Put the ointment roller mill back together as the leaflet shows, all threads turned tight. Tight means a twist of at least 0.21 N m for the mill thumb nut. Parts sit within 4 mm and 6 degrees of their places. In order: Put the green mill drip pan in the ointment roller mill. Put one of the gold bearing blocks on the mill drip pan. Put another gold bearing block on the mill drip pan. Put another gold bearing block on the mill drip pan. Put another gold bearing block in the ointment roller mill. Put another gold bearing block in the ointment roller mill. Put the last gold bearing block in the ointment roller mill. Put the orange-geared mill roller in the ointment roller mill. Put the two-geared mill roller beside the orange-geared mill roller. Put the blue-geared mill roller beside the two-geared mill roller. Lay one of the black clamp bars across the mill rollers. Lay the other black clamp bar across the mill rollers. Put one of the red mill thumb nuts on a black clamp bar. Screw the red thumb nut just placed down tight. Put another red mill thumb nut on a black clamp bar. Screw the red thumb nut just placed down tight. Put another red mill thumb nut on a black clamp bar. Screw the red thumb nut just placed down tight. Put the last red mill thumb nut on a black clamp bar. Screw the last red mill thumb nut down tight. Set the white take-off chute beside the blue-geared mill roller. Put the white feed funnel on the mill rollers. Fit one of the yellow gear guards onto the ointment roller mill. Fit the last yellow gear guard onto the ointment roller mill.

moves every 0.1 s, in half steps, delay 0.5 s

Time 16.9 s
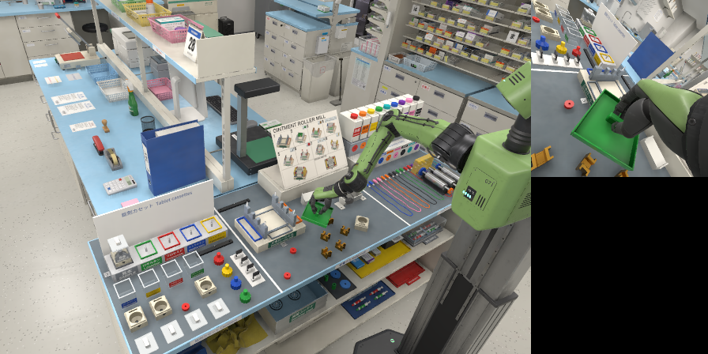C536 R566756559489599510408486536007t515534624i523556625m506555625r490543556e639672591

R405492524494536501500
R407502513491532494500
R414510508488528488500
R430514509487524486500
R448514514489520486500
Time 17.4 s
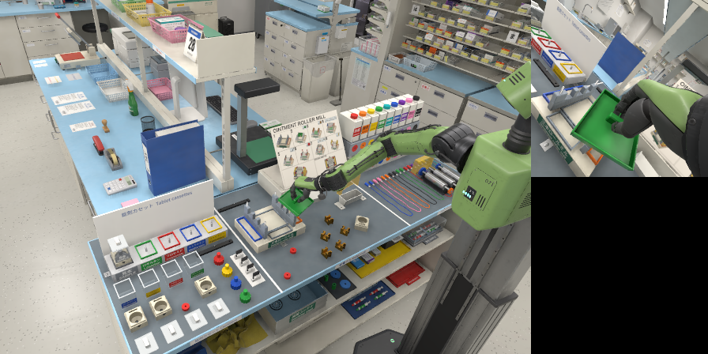C536 R543749568482596519425474561007t515534624i523556625m506555625r490543556e634694579

R466512516492514487500
R482510515494510491500
R494504511
R499500504500502498500
R502498502
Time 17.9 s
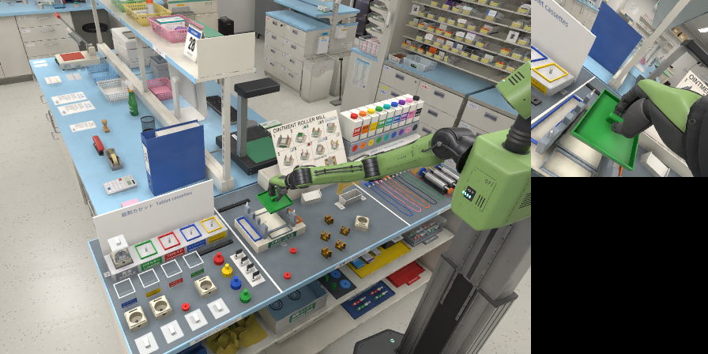C536 R523753570497599512441489580007t515534624i523556625m506555625r490543556e613703556

hold
hold
hold
R500514500
R502530500498498500500
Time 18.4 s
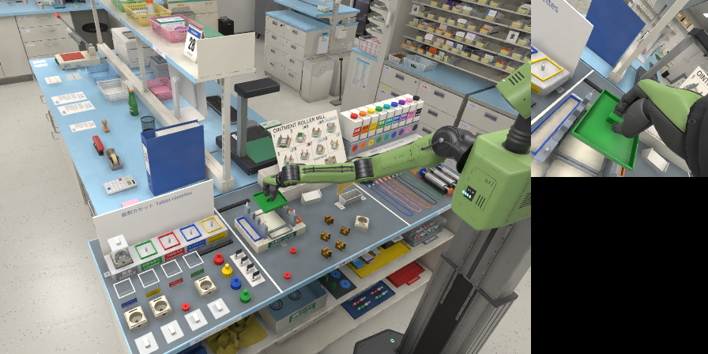C536 R520754572502600509445494583007t515534624i523556625m506555625r490543556e608702552

R504546499496496501500
R504554501496496501500
R502558502494496501500
R500558502494498501500
R500558500492498501500
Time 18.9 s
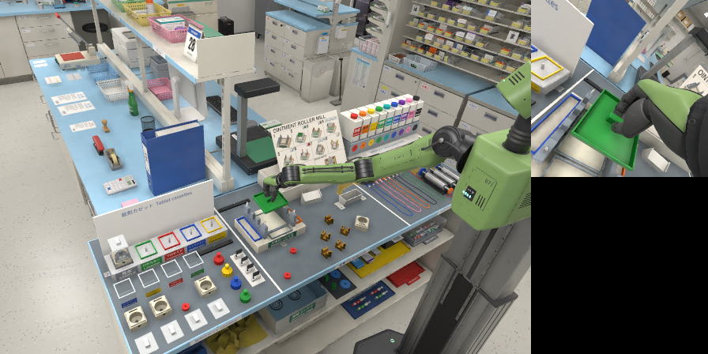C536 R521756572502600508445494583007t515534624i523556625m506555625r490543556e608702552

R500554500494498501500
R500544500494498499500
R502532500496498499500
R500516500
hold
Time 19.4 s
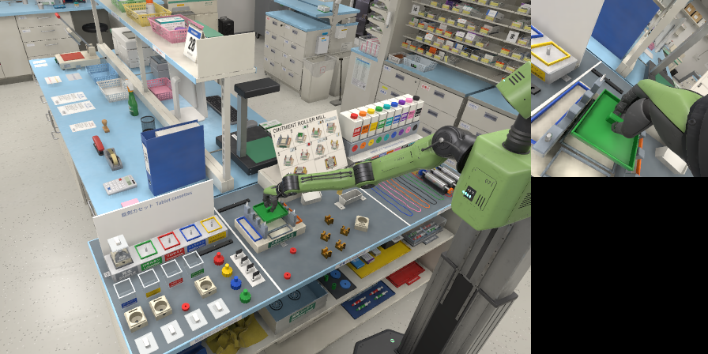C536 R521773572501600503442499581007t515534624i523556625m506555625r490543556e607704547

Rt499515495m500491496
R502498500
hold
hold
hold
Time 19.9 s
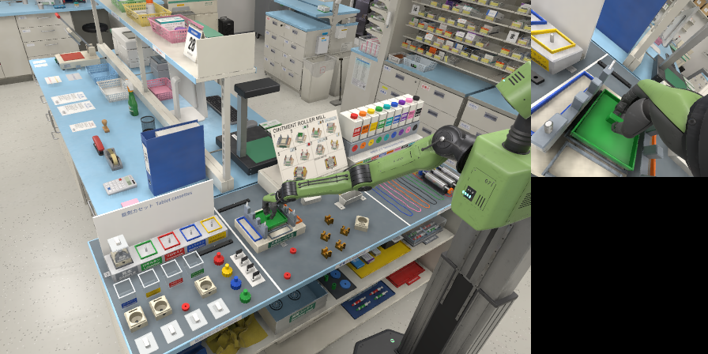C536 R521780572502600499441502580007t515534624i523556625m506555625r490543556e604704544

hold
R500500500
R500504500
R500506498e500508500
R500506498e502512502
R500508500e502512502
R500506500e500508500
R500508500e500506500
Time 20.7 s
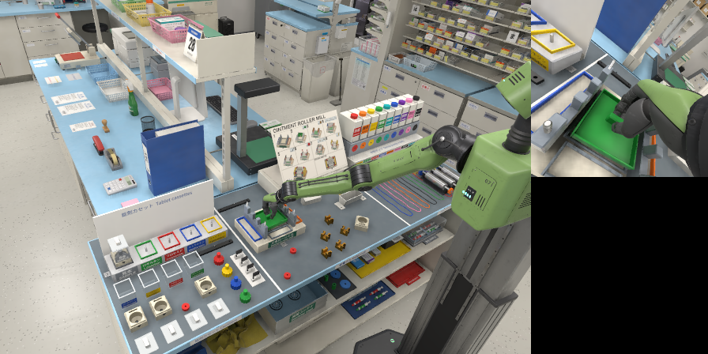C536 R521780573502600499441502581007t515534624i523556625m507555625r490543556e604704544

R500506500e500506500
R502506500
hold
hold
hold
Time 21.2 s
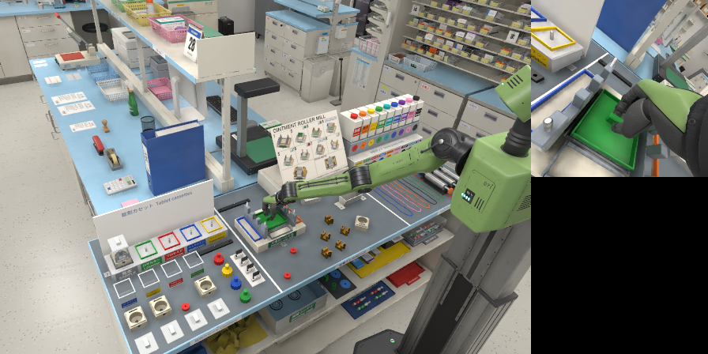C536 R521782572502600499441502581007t515534624i523556625m507555625r490543556e604706544

R500502500t500512496i499495498m499492496
Rt500504499i500498500m500497499
Rt500499500i500501500m500501500
Rt500498500i500502500m500502500
Rt500497500i500503500m500504500
Rt500496500i500504500m500504500
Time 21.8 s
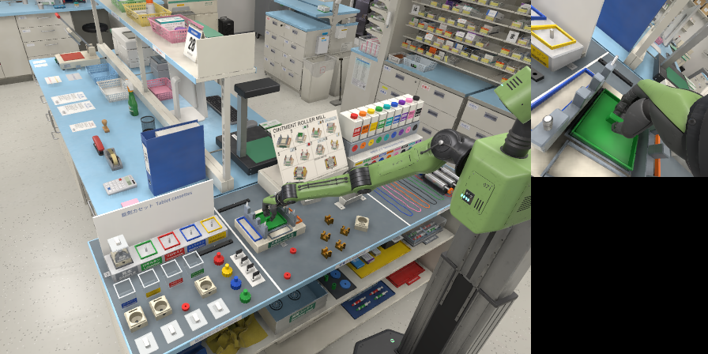C536 R521783572502600499441502581007t515534624i523556625m507555625r490543556e604707544

R500500498t500495500i500507500m500508500r500498504
Rt500498500r500499505
Rr500499506
Rt500501500r500499506
hold
Rr500499503
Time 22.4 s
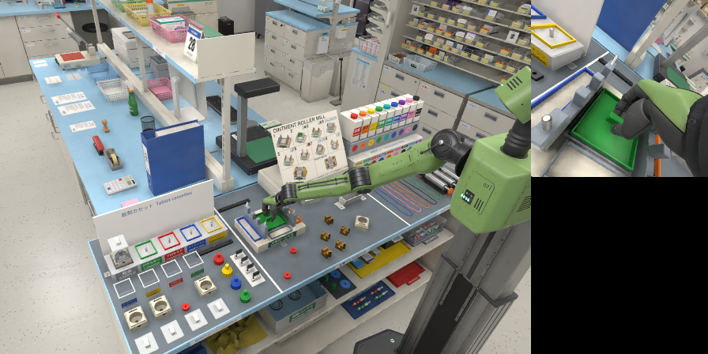C536 R521783573502600499441502581016t515529625i524560626m507560625r490543556e604707544

hold
Rr500500501
hold
R500498500
R500488500
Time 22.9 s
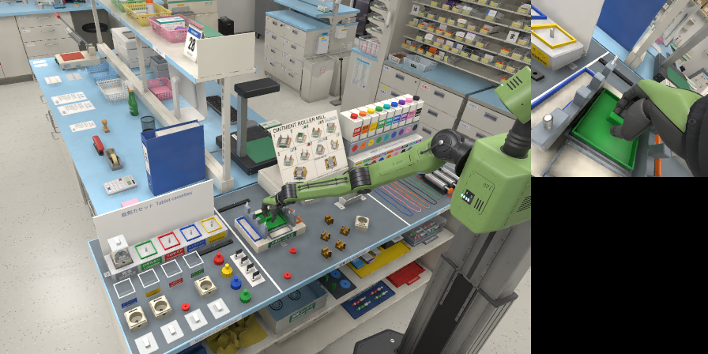C536 R521783572502600499441502580022t515528625i523565626m507565625r490540565e604707544

R500476500504502499500
R500456500506502499500
R502440502508502501500
R513432514516496507500
R525434528521486513500t500497500i500503500m500503500
R542444531523478514500t500491500i500510500m500510500
R554458527522474510500i500509500
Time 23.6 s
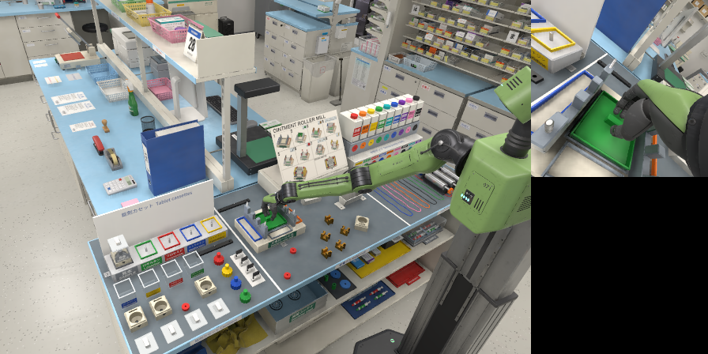C536 R521780572502600501441501581022t515528625i523565626m507565625r490540566e605707545

R562472517520470507500
R564482507517468503500
R565498500514468497500
R565510500511466494500
R565524502506466491500
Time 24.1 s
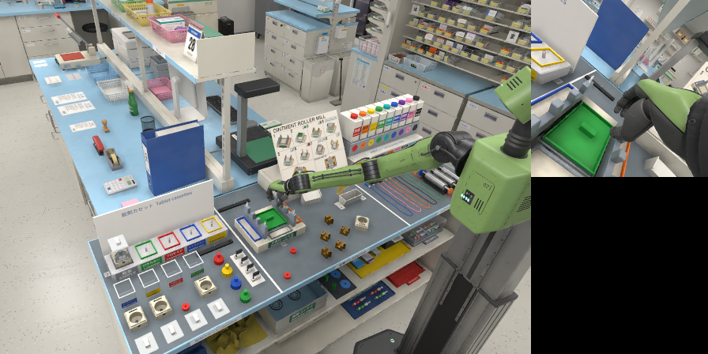C536 R528764579493598517434483573033t515523625i524571626m507571625r490540566e618707560

R564532507504466487500
R563538511501468486500
R561540511499468484500
R561542513497468482500
R560540519496468480500
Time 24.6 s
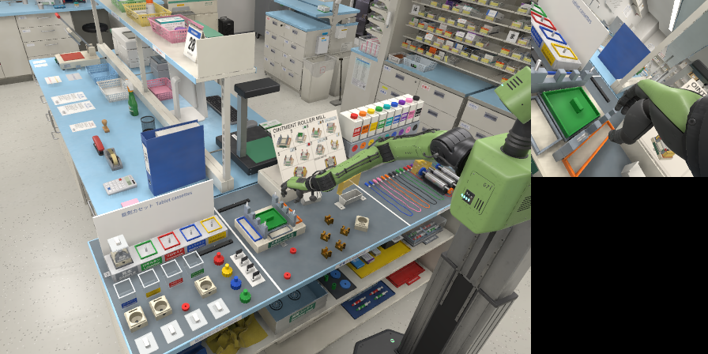C536 R544761581486595527415475547041t515519625i524575626m507575625r490540566e635694581

R559536524496468480500
R557534524494470481500
R555528521492470481500
R552522517493468483500
R549516511493468483500
